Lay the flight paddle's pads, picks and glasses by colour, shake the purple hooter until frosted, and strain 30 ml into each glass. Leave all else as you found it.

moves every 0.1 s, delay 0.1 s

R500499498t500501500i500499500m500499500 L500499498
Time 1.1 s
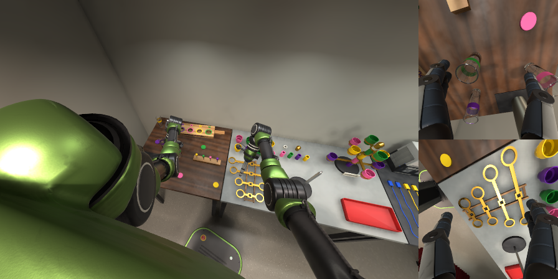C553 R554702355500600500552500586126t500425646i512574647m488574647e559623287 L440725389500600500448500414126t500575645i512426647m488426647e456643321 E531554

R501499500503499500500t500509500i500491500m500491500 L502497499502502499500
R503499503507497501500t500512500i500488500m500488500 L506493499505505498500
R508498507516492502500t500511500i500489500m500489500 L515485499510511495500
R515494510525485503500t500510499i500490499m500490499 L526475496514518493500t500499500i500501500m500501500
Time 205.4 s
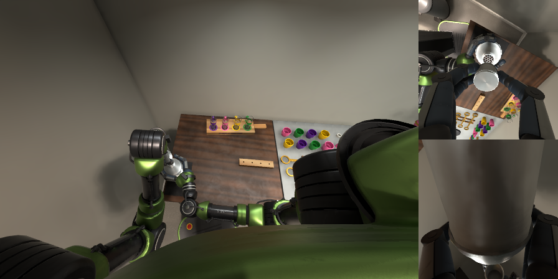C559 R452677321426500568432500426073t500454645i512549646m488539646e564655260 L457644316501600500473500596028t500522644i512477646m488476646e448655246 E485560

Rt500498500m500506500
Rt500502500i500500501
Ri500494500
R500501499i500492500
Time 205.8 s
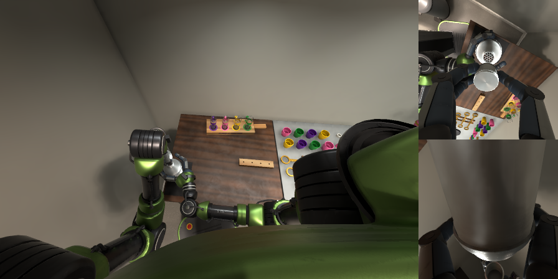C559 R452677321426500568432500426085t500450645i512556647m488548647e564655260 L457644316501600500473500596028t500522644i512477646m488476646e448655246 E485560

R500507499i500493500
R501515499i500495500
R501525499i500496500
R500531500
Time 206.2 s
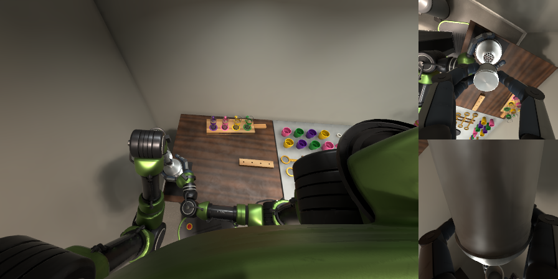C559 R452680321426500568432500426080t500451645i512549646m488548647e563655260 L457644316501600500473500596028t500522644i512477646m488476646e448655246 E485560

R499532501i500499500
R497528502i500501500
R495520503
R494513504 Lt500462479i500534484m500537482
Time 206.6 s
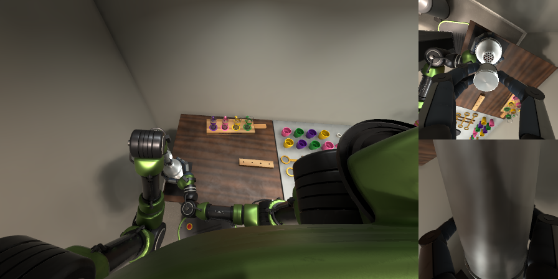C559 R451690321427499568432500426080t500451645i512547646m488548647e559655261 L457644316501600500473500596028t500522644i512477646m488476646e448655246 E485560

R495507503
hold
hold
Rt500505500i500495500
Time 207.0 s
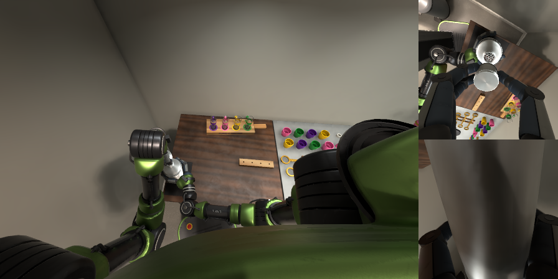C559 R450693323427500568432500427080t500451645i512548646m488548647e556656261 L457644316501600500473500596028t500522644i512477646m488476646e448655246 E485560

Rt500512500i500487500
Rt500512500
Rt500512500i500488500
Rt500512500i500504500
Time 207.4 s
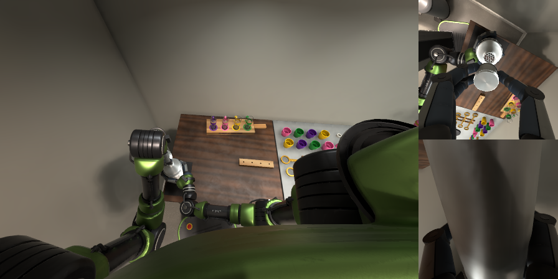C559 R450693323427500568432500427064t500461645i512537646m488548647e556656261 L457644316501600500473500596028t500522644i512477646m488476646e448655246 E485560

Rt500503500i500498500m500497500
Rt500503499i500496500m500494500
Rt500504499i500489499m500491500
Rt500507499m500492500
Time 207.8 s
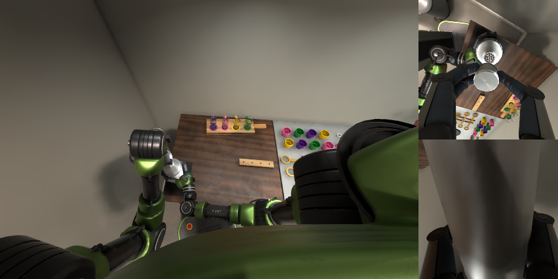C559 R450693323426500568432500426055t500468645i512535646m488545647e556656261 L457644316501600500473500596028t500522644i512477646m488476646e448655246 E485560

Rt500508498i500492499m500493499
Rt500510498i500492499m500494499
Rt500511498i500491500
Rt500511498i500490499m500497500
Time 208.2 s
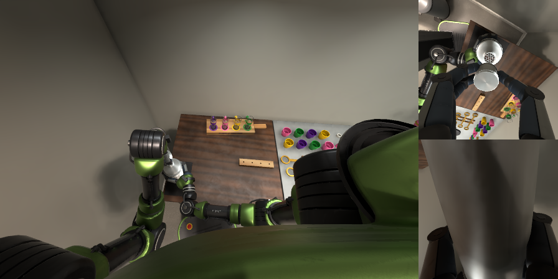C559 R450693323426500568432500426047t500470645i512531646m488538646e556656261 L457644316501600500473500596028t500522644i512477646m488476646e448655246 E485560

Rt500511498i500490499
R500498499t500512497i500489498m500497500 L500499500
R500493499 L498499506501499499500
R502487500499501500500t500514497i500488499m500496500 L494498515503498497500t500463480m500537481
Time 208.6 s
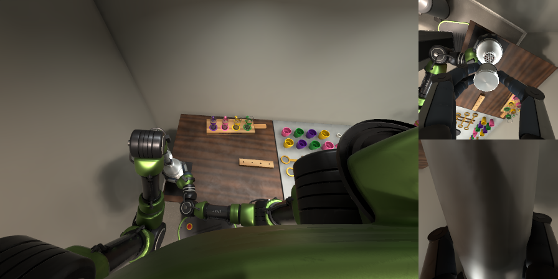C559 R450693323426500568432500426045t500471644i512530645m488536646e556656261 L457644316501600500473500596028t500522644i512477646m488476646e448655246 E485560

R507478502496502502500 L487498530505495493500
R514471505492504503500t500515496i500488499m500495500 L482500543507494488500
R521467508487506504500t500516496i500487498m500495500 L480506553507494484500
R526466510483508505500t500517496i500486498m500495500 L483513556507495480500
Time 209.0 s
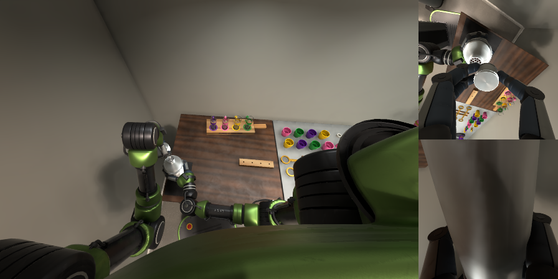C559 R452686324428502570430494429044t500471644i512530645m488535646e560655260 L453644327510599505468498595028t500522644i512477646m488476646e447654250 E485560

R529470511481508505500t500518495i500485498m500494500 L489520551505496478500
R530475511480508504500 L497525543504497476500
R530480510479507503500t500520494i500485497m500493499 L504527535503497475500
R530484510478506503500 L510527529502498475500
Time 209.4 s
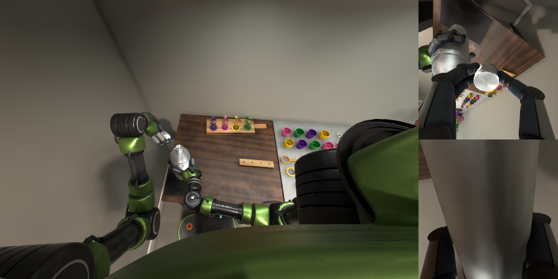C559 R462677328435514574425476438043t500471644i512529645m488534646e568654258 L450650343533594511464502593028t500522644i512477646m488476646e443653254 E485560

R529488509478505503500t500521493i500484497m500493499 L515526523501498475500
R529491509477504502500 L518525519500498475500
R529493509477503502500t500523493i500483497m500493500 L520523516499497475500
R529495508477503503500 L520521514498497475500
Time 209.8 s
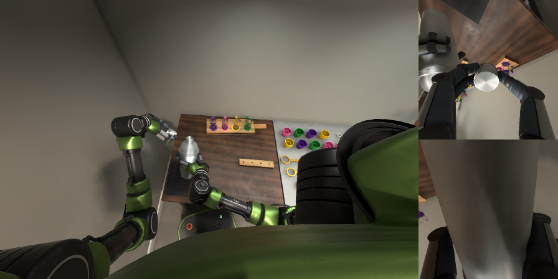C559 R472674331438531572423460451042t500471644i512529645m488532645e573653254 L455659352558580512464512593028t500522644i512477646m488476646e441653254 E485560

R529496508478503504500t500524492i500482497m500492500 L521519513498496476500
R529498509478502505500t500525491i500481496m500491499 L521517512498496476500
R529498510478502506500 L521515511498495476500
R528498511478501507500t500526491i500480496m500489499 L521513510497495476500
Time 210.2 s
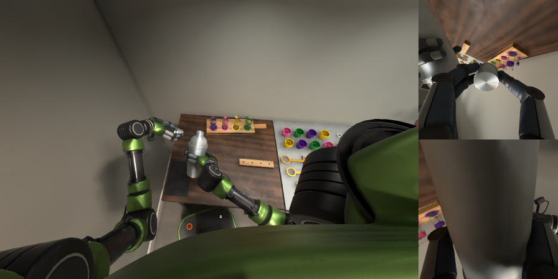C559 R481674335438546564424445465041t500472644i512528645m488532645e574652247 L463665356578562513466524591028t500522644i512477646m488476646e441653253 E485560

R527498512479501509500t500527490 L521512509496494476500
R526498514481500511500t500528490i500479496m500489499 L520511509496494476500
R524498516483499512500 L520510509496494477500
R523498518485498513500t500529489i500478495m500488499 L519509510495493477500
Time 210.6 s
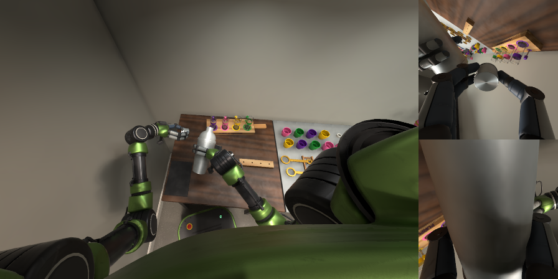C559 R490674339433553552430431480041t500472644i512528645m488531645e569652241 L470668360591539516468537587028t500522644i512477646m488476646e441653252 E485560

R521498520486497515500t500530488m500488498 L519508510494493477500
R521498521488496516500 L518507510494493477500
R521498522490495518500t500531487i500477494m500487498 L517507510493492478500
R521498521492494519500 L516508510493492478500
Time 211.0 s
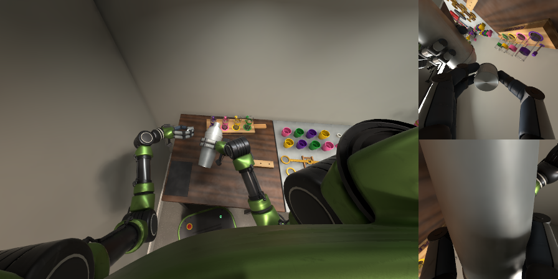C559 R497674346423548542444418489040t500472644i512528644m488531644e559653241 L476671364596515522474550582028t500522644i512477646m488476646e441653252 E485560

R522499521494494520500t500532487i500476494m500486498 L517508510492492478500
R523499521495494520500 L517508510492492478500
R525499520497494521500t500533486i500475494m500485498 L517509510491491479500
R526499520498494522500 L518510510490491479500t500463481i500534483m500537480
